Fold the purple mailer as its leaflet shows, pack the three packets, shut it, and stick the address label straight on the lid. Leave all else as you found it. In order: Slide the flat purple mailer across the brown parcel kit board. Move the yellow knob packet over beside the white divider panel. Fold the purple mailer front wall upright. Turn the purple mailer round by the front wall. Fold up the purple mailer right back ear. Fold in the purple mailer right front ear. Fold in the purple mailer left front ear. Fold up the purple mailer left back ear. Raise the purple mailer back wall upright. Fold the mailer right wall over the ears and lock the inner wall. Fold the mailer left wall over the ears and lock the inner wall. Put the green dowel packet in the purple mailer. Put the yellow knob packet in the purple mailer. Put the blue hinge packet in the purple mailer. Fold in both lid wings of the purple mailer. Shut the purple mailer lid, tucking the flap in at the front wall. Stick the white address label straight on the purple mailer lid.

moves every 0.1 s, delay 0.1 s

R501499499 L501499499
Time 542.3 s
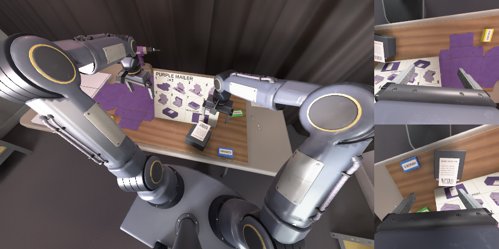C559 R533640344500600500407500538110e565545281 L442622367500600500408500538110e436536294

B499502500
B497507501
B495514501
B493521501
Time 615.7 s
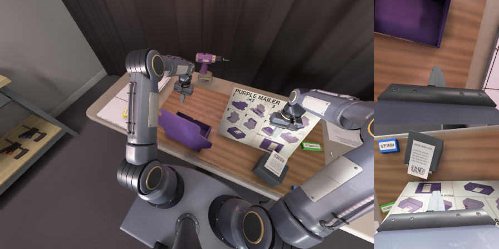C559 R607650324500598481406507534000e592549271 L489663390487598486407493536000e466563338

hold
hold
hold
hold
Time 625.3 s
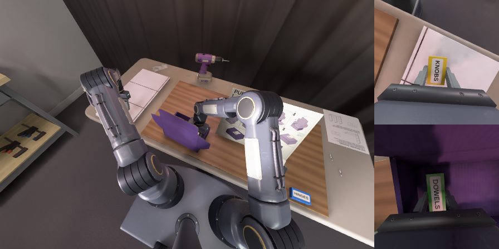C559 R510686338487597478413500549042e548572305 L394675384498597474400500509042e423579337

hold
hold
hold
R501499499
hold
R501499499
hold
hold
R501499499500500500510
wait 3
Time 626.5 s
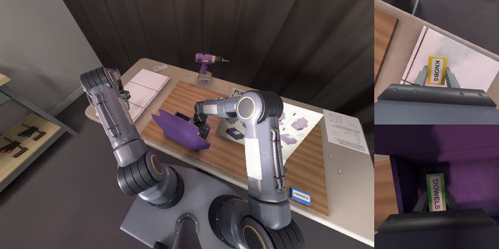C559 R511686338487597478413500549042e549572305 L394675384498597474400500509042e423579337

hold
hold
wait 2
R500483498 L514497491500502500500
R501466498 L529495484500504500500
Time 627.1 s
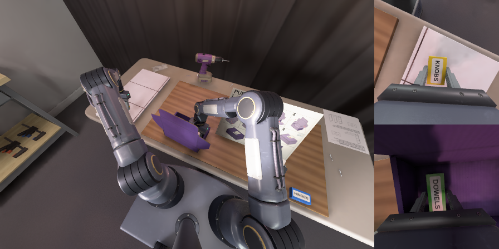C559 R511685338488597477413500549052e549572305 L394675384498596474400500509042e423579337

R505454497500501500500 L543491478501505500500
R512451496500503500507 L551490474501506500500
R527463493500507500500e524475481 L555489475500507500500
R543479488500512500514 L556490479499507500500
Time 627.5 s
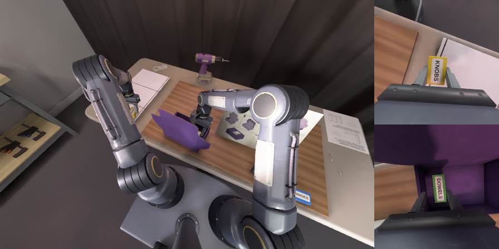C559 R514665337487597479415500552052e552561298 L414672375495597475402500518042e430565332

R555487486500515500500 L559489484500506500500
R559491484500515500506 L559488488500505500500e518485493
R559493483499515500500 L559488490500505499500
R559493482499516500504 L559488492499505499500
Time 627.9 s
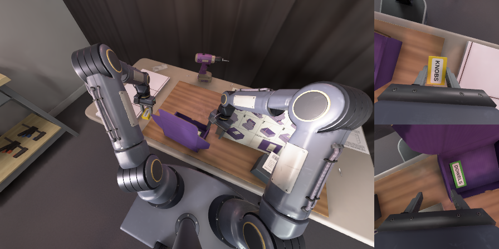C559 R538660331482597482428500569071e567552289 L439668369493597476404500527042e438556328

R558492478500516500500 L561487492499505500500
R555493474500517500500 L561488491500506500500
R552493468500517500500 L559489489500506500500
R550493463500517499500 L556490484500506500500
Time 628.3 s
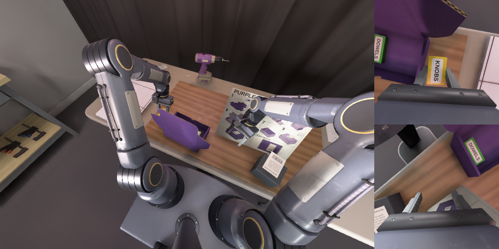C559 R562657322477596487448500585075e580546276 L465662366491597476406500535042e448552327

R548493461500517499500 L552492475500506499500
R547493461500517500500 L547495466500507499500
R548494460499518500500 L541501463500507500500
R547495460499517500500 L534510467500506500500
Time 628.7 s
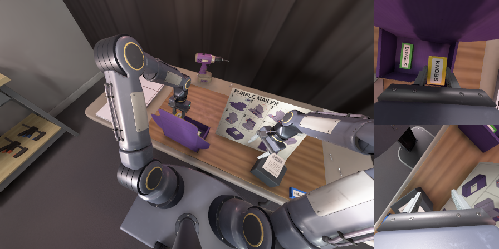C559 R584654305475597493472499596075e588540259 L487660354488597477410500544042e457549325

R546498462500516500500 L522528478500504499500
R545502462500516499500 L510542489500502499500
R546509461499516499500 L503545496
R544516461499515500500 L500538499
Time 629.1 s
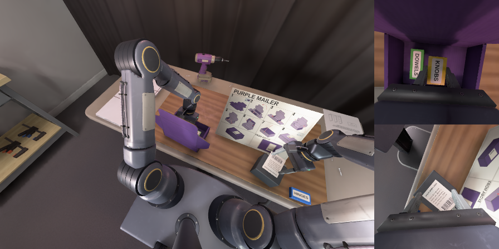C559 R605655289474597500498500600075e591538247 L496674346487597477413500549042e466552329

R543520462500514500500 L502526498500500500500
R543520462500514499500 L504514497
R543520462500514499500 L508506495
R542521463500514500500 L510502493
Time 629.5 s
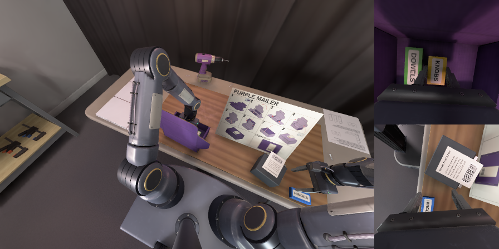C559 R624663272474597505520500598075e599542245 L497684345487597477413500549042e471560335

R536518468500512500500 L509501493
R527514475500509499500 L507501495
R514507486500505499500
R504501495 L500500499
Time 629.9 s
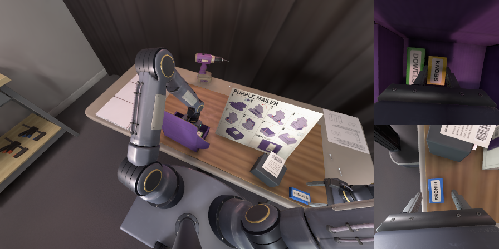C559 R639671260476596510536500593075e608549245 L501685343487597477413500549042e474561335

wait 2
R499499500
hold
R498499500
R498499501 L498500500
